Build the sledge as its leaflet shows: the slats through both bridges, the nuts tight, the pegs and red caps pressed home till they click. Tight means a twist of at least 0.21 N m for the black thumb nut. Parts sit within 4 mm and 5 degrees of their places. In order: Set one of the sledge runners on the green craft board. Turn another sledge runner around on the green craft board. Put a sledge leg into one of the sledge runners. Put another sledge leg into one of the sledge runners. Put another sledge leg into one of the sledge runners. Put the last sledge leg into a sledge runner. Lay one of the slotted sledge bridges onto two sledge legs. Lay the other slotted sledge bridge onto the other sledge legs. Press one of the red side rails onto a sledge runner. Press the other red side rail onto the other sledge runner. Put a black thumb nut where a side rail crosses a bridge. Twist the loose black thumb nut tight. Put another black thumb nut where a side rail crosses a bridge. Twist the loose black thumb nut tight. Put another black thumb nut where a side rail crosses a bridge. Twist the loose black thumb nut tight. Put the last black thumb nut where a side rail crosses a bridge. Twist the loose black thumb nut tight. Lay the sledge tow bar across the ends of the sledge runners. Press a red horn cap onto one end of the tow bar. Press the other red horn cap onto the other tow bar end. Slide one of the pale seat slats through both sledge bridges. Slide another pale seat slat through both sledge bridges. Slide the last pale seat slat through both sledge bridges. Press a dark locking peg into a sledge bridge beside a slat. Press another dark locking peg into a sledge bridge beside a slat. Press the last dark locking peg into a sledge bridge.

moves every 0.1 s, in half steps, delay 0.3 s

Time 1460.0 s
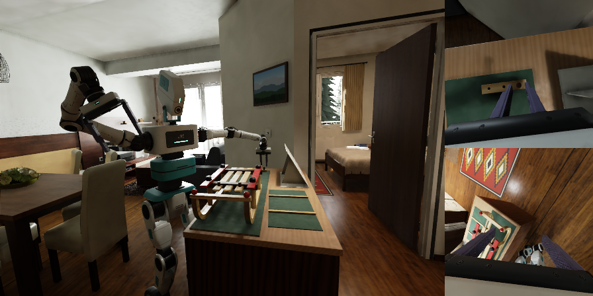C508 R407517440541591505409542492128e332492482 L591612707507596527596500474035e514527678

L500500500
L500500500500500500466
hold
hold
hold
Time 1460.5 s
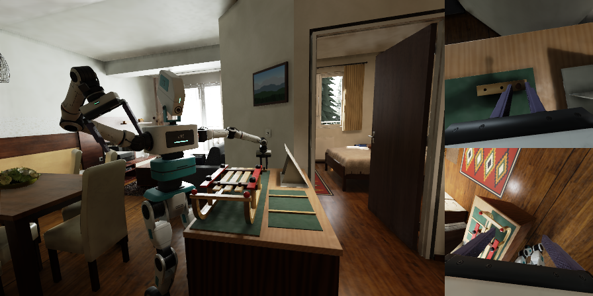C508 R407517440541591505409542492128e332492482 L591615707507596527596500474035e515528677

hold
hold
hold
hold
L499474497
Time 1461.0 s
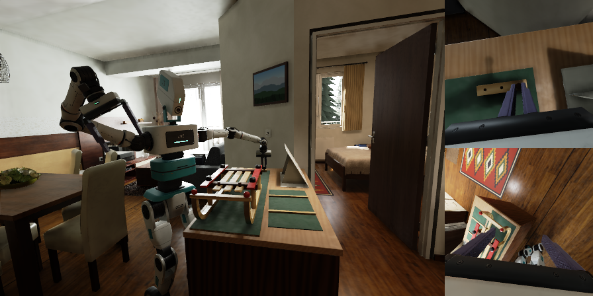C508 R407517440541591505409542492128e332492482 L591615707507596527596500474015e516528677

L495452490
L486448466
L476454444
L467462424
L461470412
